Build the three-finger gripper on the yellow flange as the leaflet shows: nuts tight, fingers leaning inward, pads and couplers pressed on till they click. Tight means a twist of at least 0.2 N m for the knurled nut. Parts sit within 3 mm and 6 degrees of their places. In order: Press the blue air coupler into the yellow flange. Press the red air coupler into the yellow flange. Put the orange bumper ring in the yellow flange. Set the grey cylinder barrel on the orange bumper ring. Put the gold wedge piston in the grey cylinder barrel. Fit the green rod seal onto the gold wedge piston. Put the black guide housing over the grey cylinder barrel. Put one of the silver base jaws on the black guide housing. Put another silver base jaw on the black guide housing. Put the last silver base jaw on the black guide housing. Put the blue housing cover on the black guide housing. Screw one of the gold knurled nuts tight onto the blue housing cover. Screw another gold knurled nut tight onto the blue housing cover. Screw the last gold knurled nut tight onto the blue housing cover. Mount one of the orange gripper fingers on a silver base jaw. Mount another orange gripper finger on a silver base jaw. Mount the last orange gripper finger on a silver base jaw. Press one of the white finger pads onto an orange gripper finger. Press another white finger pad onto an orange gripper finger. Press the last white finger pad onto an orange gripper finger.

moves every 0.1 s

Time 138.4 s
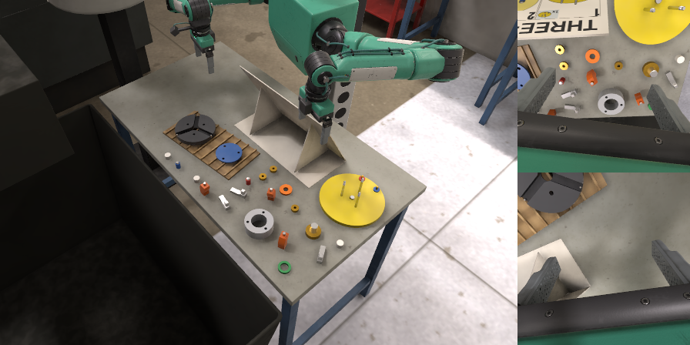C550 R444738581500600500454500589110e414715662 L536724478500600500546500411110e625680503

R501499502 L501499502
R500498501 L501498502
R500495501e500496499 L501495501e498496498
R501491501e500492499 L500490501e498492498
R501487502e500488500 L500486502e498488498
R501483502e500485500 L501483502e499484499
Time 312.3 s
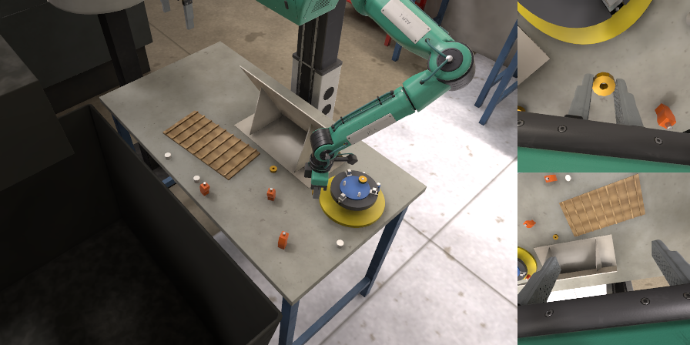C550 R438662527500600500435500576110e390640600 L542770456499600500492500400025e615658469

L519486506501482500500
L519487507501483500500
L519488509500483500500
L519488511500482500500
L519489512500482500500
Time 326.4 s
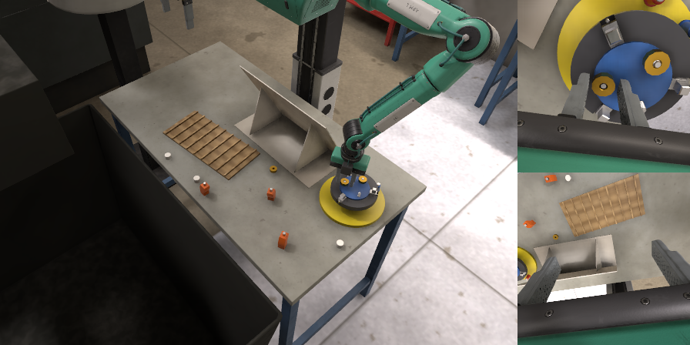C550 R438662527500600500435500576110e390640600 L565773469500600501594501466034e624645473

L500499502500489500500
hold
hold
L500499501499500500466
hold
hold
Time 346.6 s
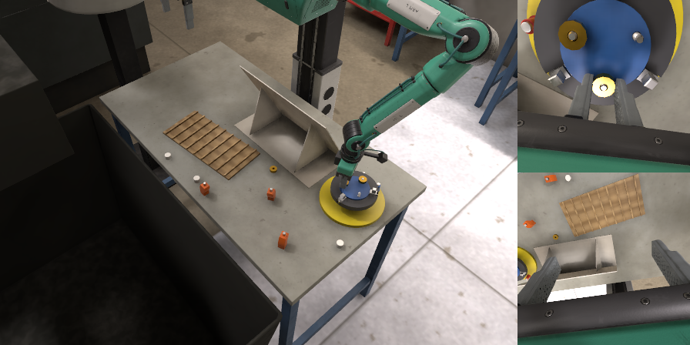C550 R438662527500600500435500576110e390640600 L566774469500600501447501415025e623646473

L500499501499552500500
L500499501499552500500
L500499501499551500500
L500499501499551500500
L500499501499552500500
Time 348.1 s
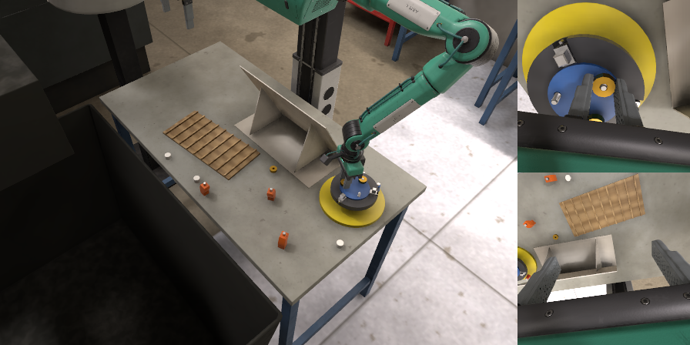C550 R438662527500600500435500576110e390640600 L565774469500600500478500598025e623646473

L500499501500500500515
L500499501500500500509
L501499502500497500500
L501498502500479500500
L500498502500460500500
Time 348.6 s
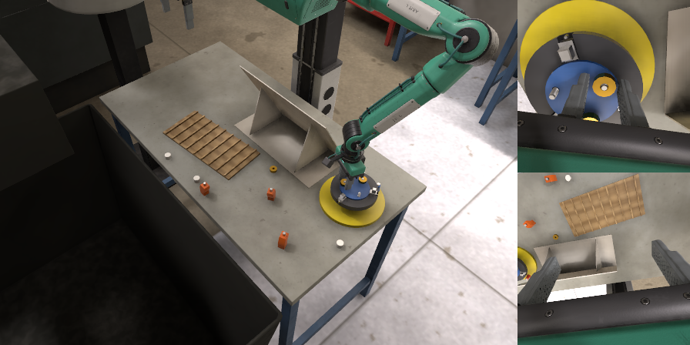C550 R438662527500600500435500576110e390640600 L566774469500600501459499591034e623646473

L500499502500451500500
L500499502500450500500
L500499501500450500500
L500499501499449500500
L501499502499449500500
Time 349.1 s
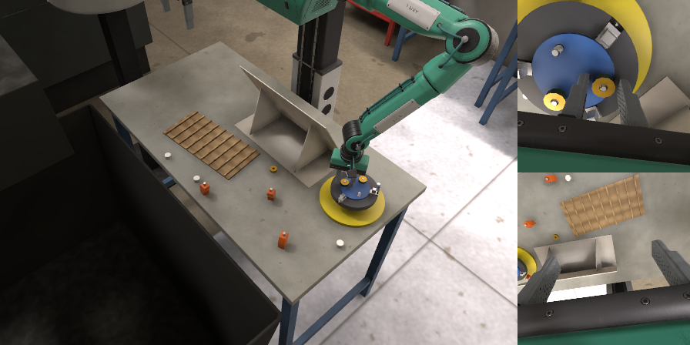C550 R438662527500600500435500576110e390640600 L565774468500600500402500521034e623646473

L501499502500450500500
L500499502500450500500
L500499502500449500500
L500499502500449500500
L500499501500450500500
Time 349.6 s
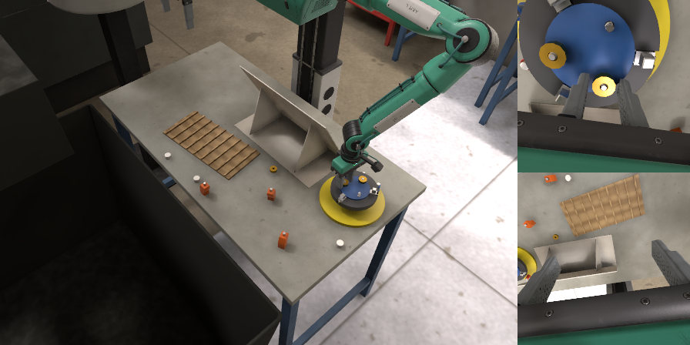C550 R438662527500600500435500576110e390640600 L565774469500600501425500434034e623646473

L500499501500450500500
L500499501500453500500
L500499502500470500500
hold
hold
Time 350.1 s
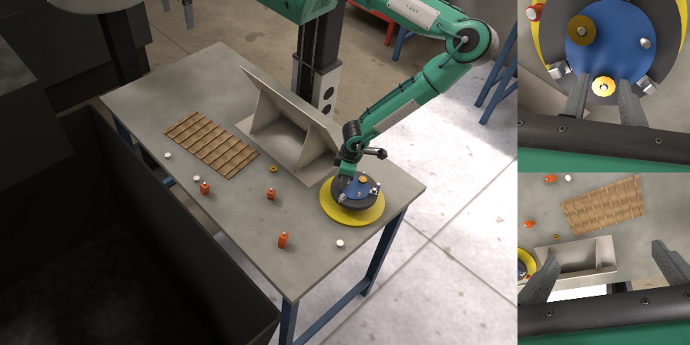C550 R438662527500600500435500576110e390640600 L565774469500600501470501405034e623646473

L501499501499500500500
hold
L500498502500500500500
L500498502
L500499501
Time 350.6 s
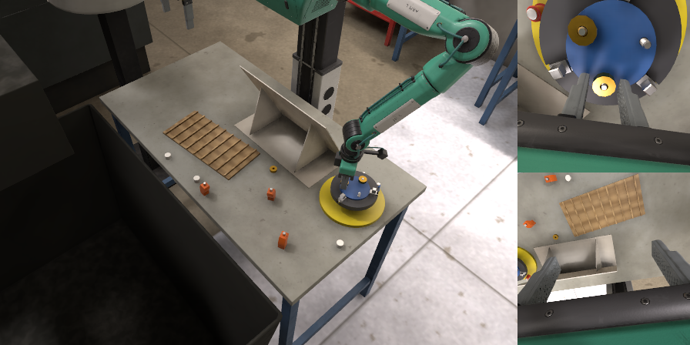C550 R438662527500600500435500576110e390640600 L566774469500600501470500405034e623646473

L500499501500500500466
hold
hold
hold
L500499501499503500500
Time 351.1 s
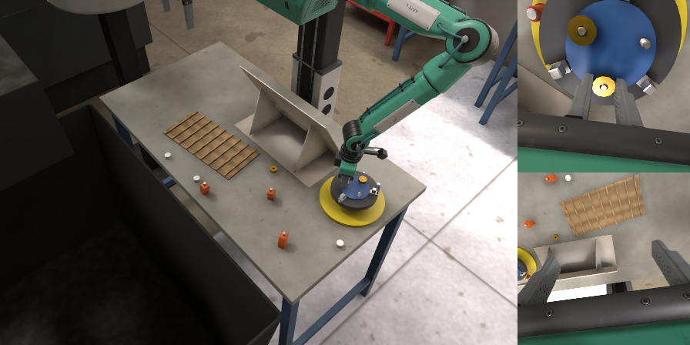C550 R438662527500600500435500576110e390640600 L565774469500600501470501405025e623646473

L500499501499518500500
L500499501500533500500
L500499501500537500500
L500499501500534500500
L500499501500532500500
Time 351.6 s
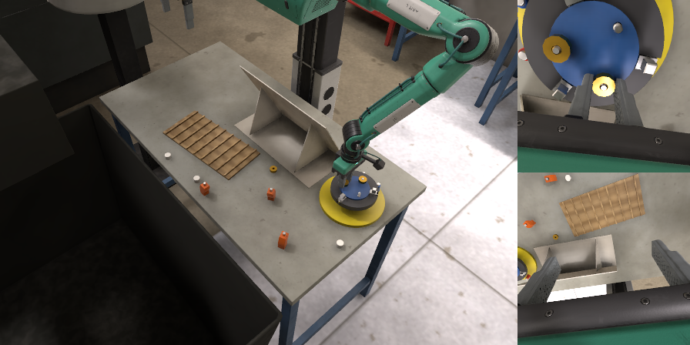C550 R438662527500600500435500576110e390640600 L565774469500600501424500435025e623646473

L500499501500532500500
L500499501500533500500
L500499501500533500500
L500499501500533500500
L500499501499531500500
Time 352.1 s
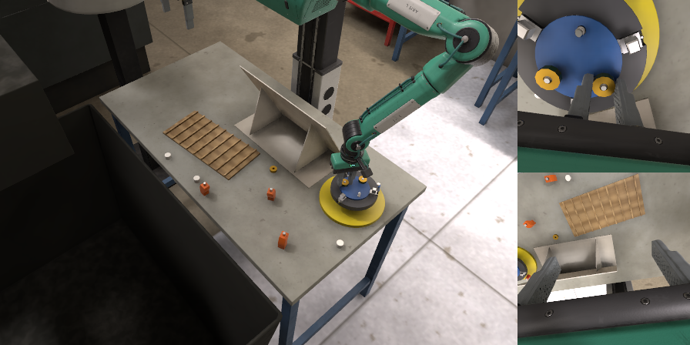C550 R438662527500600500435500576110e390640600 L566774469500600501401500488025e623646473

L500499501499520500500
L500499502500509500500
hold
hold
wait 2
L500499502500501500515
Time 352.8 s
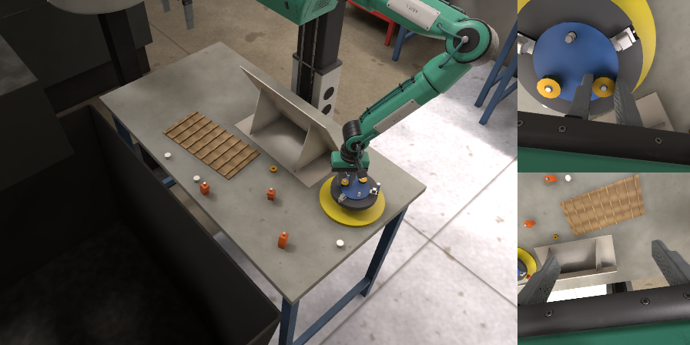C550 R438662527500600500435500576110e390640600 L565774468500600500400500500025e623646473

L500499502500501500510
hold
hold
L500494501
L500486501
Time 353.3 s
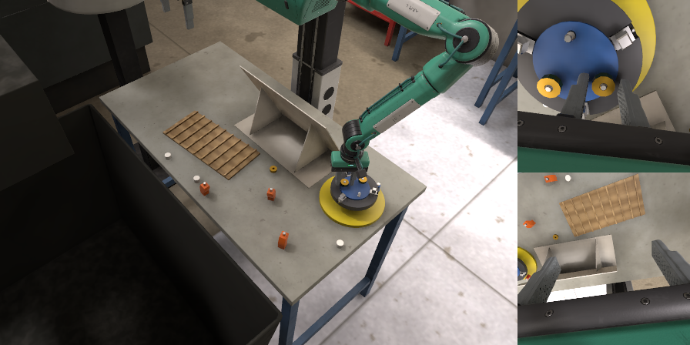C550 R438662527500600500435500576110e390640600 L565774469500600501400500501035e623645473

L500477502
L500472502
L500474502
L501480502
L501487502
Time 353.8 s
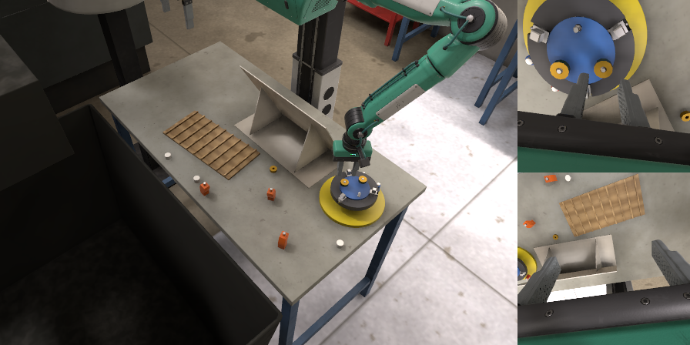C550 R438662527500600500435500576110e390640600 L565762469500600500400500501035e622633473

hold
L500498501
hold
hold
B500502502
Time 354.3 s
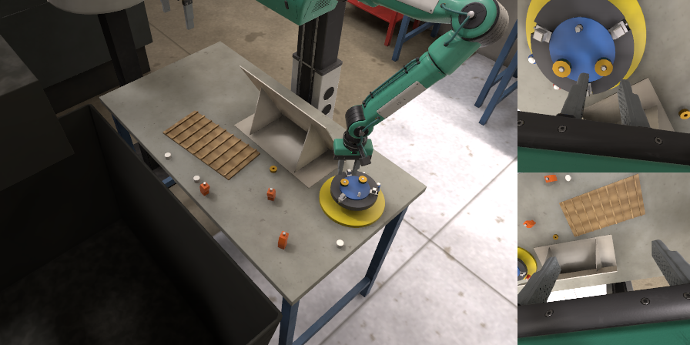C550 R438662527500600500435500576110e390640600 L566760469500600501400500501035e622631473

B499509508
B497520516
B495530525
B494539532
B492547539
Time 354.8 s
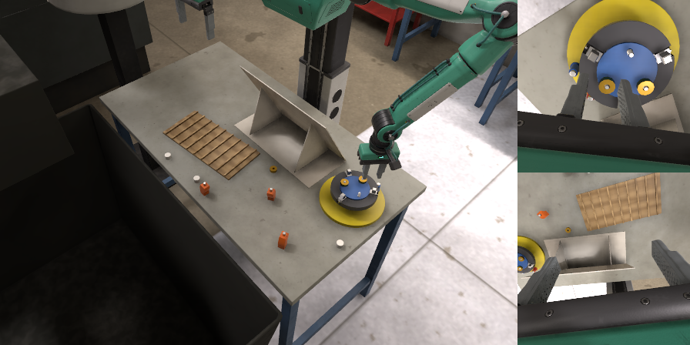C550 R456662510500600499429501570110e401640582 L588760463500600500400500493035e641631472

B491553544
B490557548
B489560550
B489560550
B490558549
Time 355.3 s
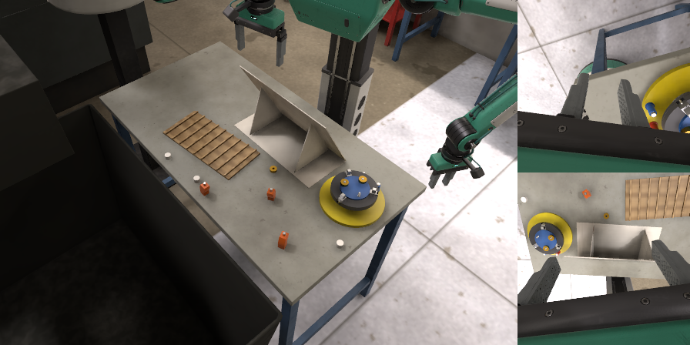C550 R501662479500600500417500556110e432640541 L639761456500600501403500475035e688631474

B490555547
B491550542
B493543536
B495534529
B496525521
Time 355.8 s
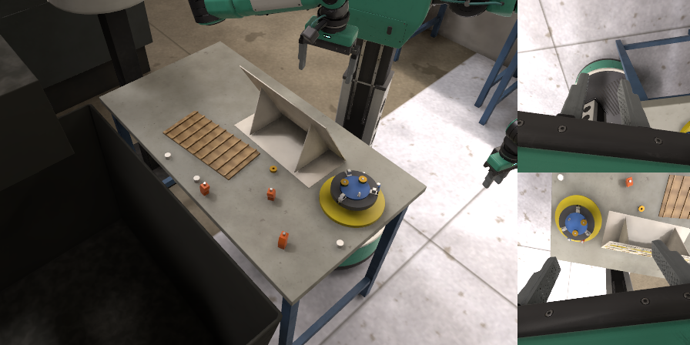C550 R538662461500600500411500545110e463640512 L678761457499600501407500462035e726631483

B497515513
hold
hold
hold
hold
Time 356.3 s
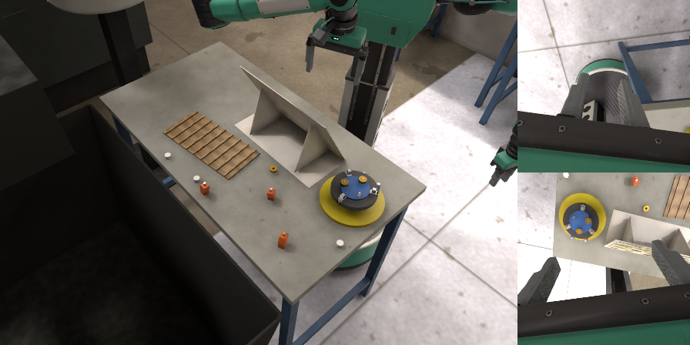C550 R540662460500600499410500543110e468640508 L681760458500600500408500461035e732631485

hold
hold
hold
hold
hold
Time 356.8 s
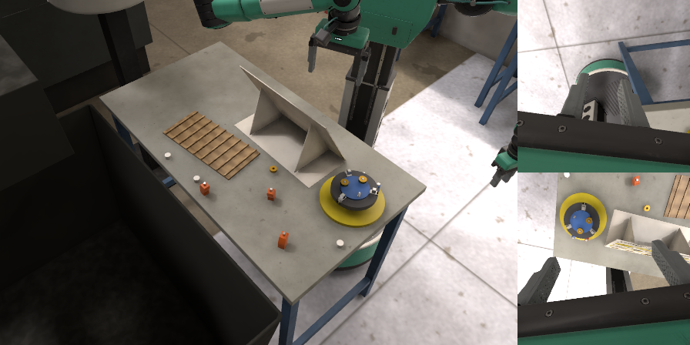C550 R541662460500600499410500543110e468640507 L682760458500600501408500461035e732631485

hold
R495511506500502500460e492494507
R490524509500505500460e483490515
R486531512500511500460e480488519
R484532513500516500467e481489519
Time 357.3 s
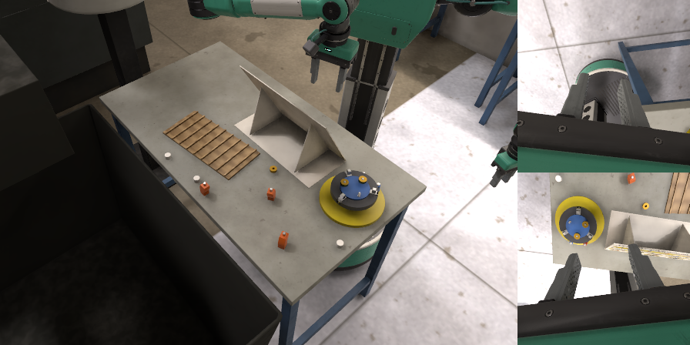C550 R537673463499600500415500553047e462636513 L681761458500600501408500461035e732631485

R486528512500518500500e484496516
R489523510500519499500
R491522509500519500500
R490521508500519500500
R491520508500519500500
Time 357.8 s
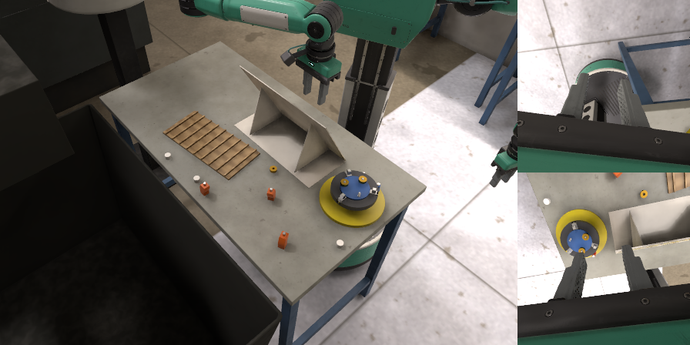C550 R531685467500600500439500579043e456638520 L681761458500600501408500461035e732631485

R490520508500519500500
R490520509500519500500
R490520509500519500500
R491520508500519500500
R491520508499519500500
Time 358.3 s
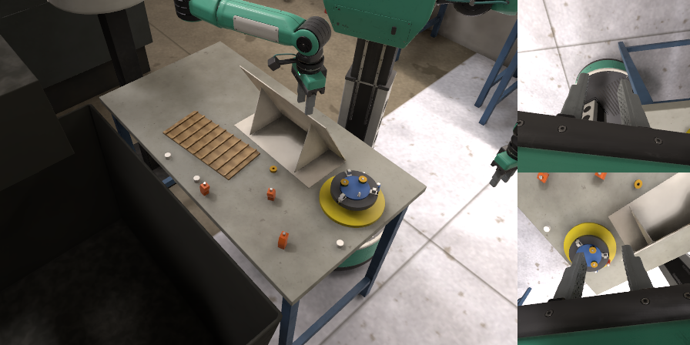C550 R526697471500600500471500596043e452644525 L681760458500600501408500461035e732631485

R491520509500519500500
R491519508500520500500
R491520508500520500500
R490520508500519500500
R491520509500519500500
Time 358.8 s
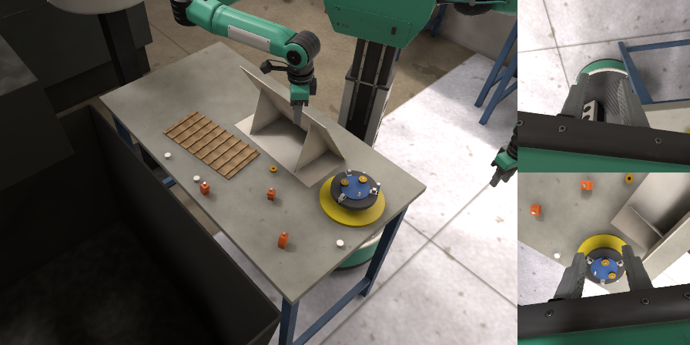C550 R522708474500600500507500600043e448651530 L681760458500600501408500461035e732631485

R491520508499519500500
R492520508499519500500e496519511
R492521509500519500500
R492521509500519500500
R492520508500519500500
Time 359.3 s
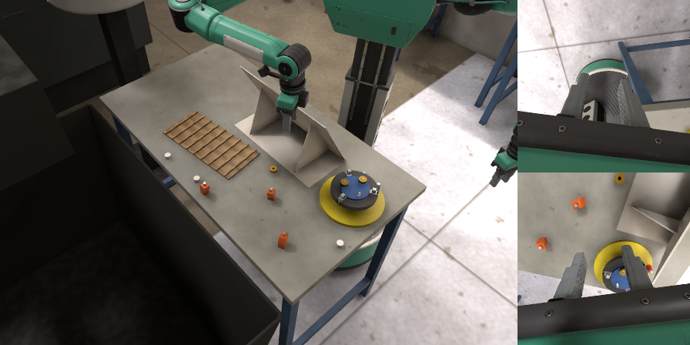C550 R517719478500600500541500591043e446659536 L681760458500600501408500461035e732631485

R492520508500519500500
R492521509500519500500
R493521509500519500500
R493521509500519500500
R493521509500519500500
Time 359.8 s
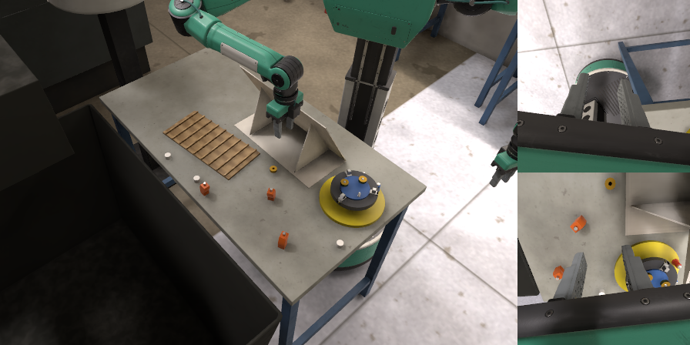C550 R514731482500600500570500571043e444666542 L681760458500600501408500461035e732631485

R494521509500519500500
R495521509500519500500
R495521509500519500500
R495521509500519500500
R495521510500519500500
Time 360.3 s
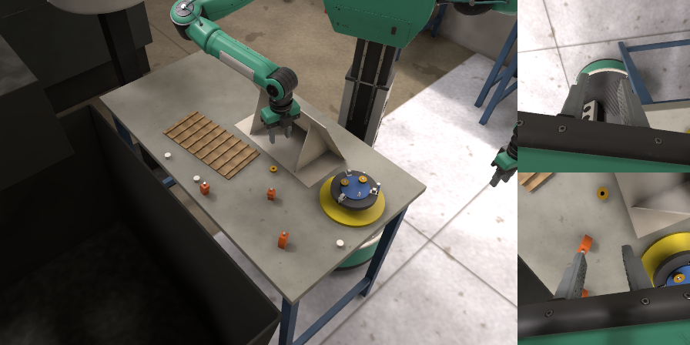C550 R511743486500600500591500542043e443673548 L681760458500600501408500461035e732631485

R496521510499519500500
R496521510499519501500
R497521509500519500500
R498521509500519500500
R498521510500519500500
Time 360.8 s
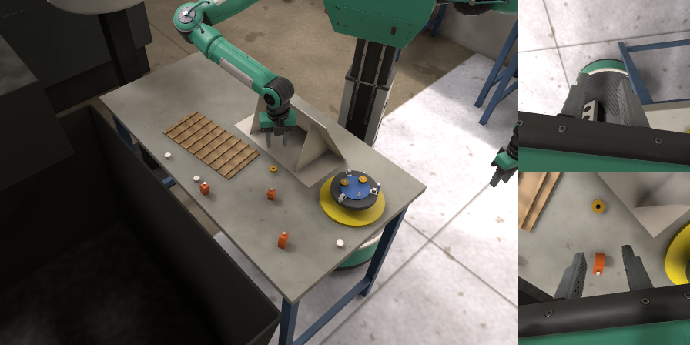C550 R509754491500600500600500508043e444680554 L681760458500600501408500461035e732631485

R498521510500519500500
R498522509500519500500e503511507
R498523509500519500500e503511507
R498525509500519500500
R499528510500519500500
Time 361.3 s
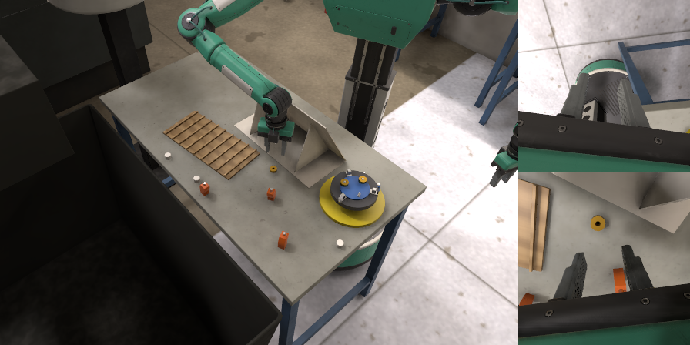C550 R509767495500600500596500472043e446687559 L681760458500600501408500461035e732631485

R499533510500517500500
R499537509500513500500
R498532506500508500500
R499524503
R499512502
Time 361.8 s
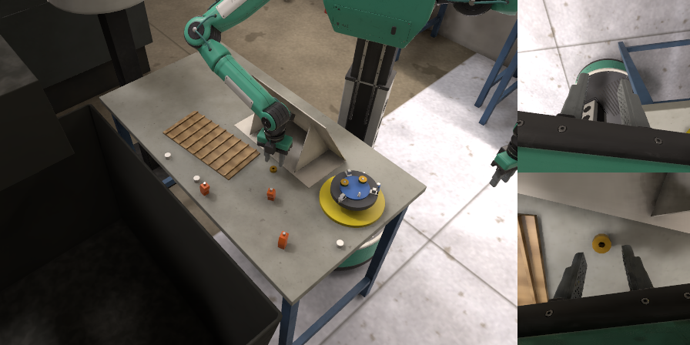C550 R508783498500600501590500457043e450695562 L681760458500600501408500461035e732631485

R500504502
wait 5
R499498502
hold
hold
hold
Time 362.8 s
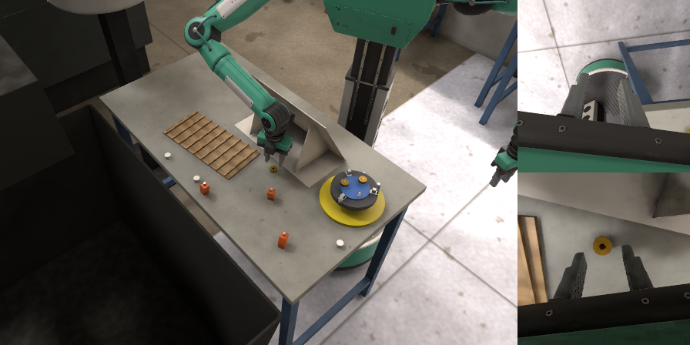C550 R508783498500600500590500457043e450696562 L681760458500600501408500461035e732631485

R499506501499504500500
R499512501499509500500
R498516501500511500500
R498516501500511500500e506507498
R499514500500507501500
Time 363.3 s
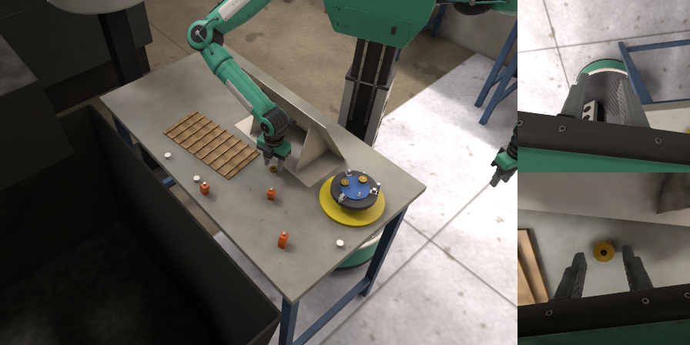C550 R507790498500600500583500444043e452699563 L681760458500600500408500461035e732631485

R500511501
R500507502
hold
hold
R499499501499501500460
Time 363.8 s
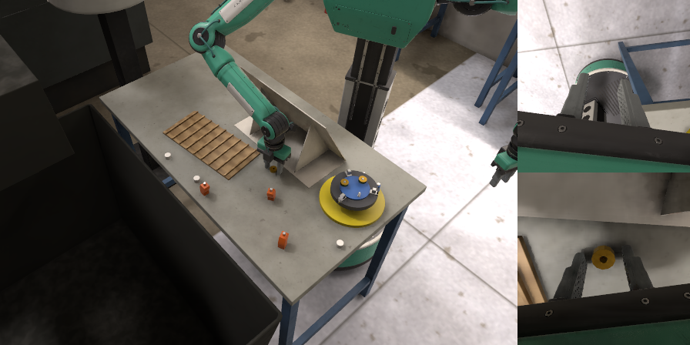C550 R507793498499600500582500443043e453700563 L681760458500600501408500461035e732631485

R499499501500501500460
R500500501500500500470
hold
hold
hold
R500486500500499499500
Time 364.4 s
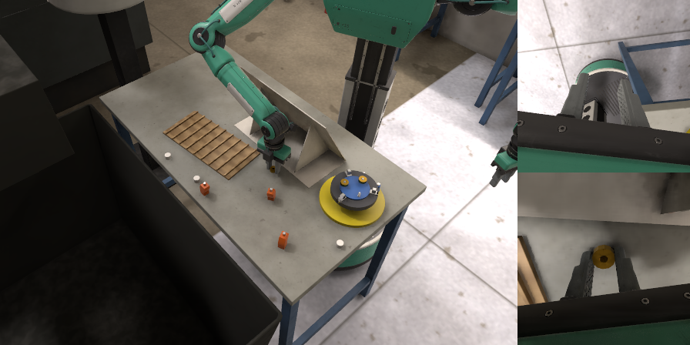C550 R507793498499600500582500442025e453700563 L681760458500600501408500461035e732631485

R502473497500498499500
R506467489500493500500
R511468482500487500500
R513474479500482500500
R512481480500481500500
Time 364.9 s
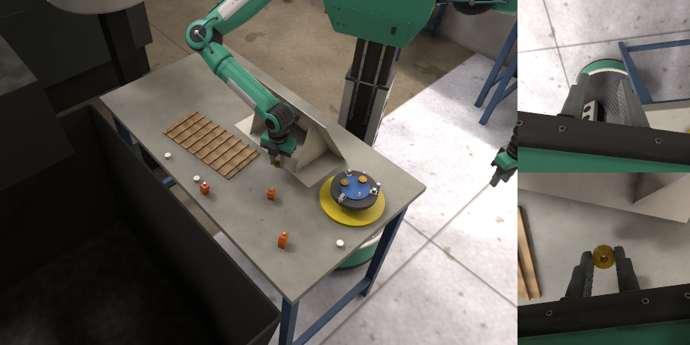C550 R511778491500600500590500457025e452695556 L681760458500600501408500461035e732631485

R512484481500481500500
R512485482500481500500e505491474
R511487482500481500500
R511487480499481500500
R512487480499481500500
